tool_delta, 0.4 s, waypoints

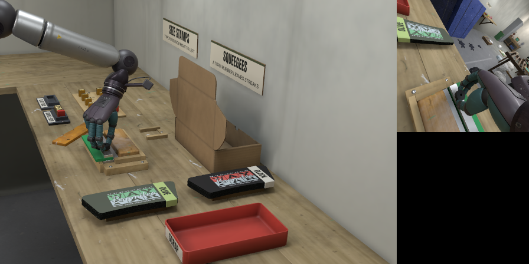R -239 568 1300, 0 100 1, -50 0 -86, 20, tips 13 29 124, 24 64 125, 6 63 125, -10 43 56, -22 42 51. Base. Camera 631, 1 37 93, 100 -4 0

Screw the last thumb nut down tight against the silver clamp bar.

R501500500500500528485t507508498i499496499m500496499r500500500l501499500 B500500500
